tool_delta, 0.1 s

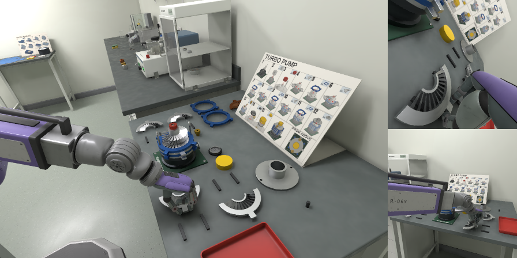R -78 500 374, 11 94 -32, 95 0 33, 4, tips 15 31 121, 16 64 123, 6 36 87, -9 32 78, -18 32 70. Base. Camera 516, -6 54 84, 99 11 0

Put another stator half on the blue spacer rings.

R500500500500500500496t502520493i503480494m500498497r500499497l501499498 B500500500
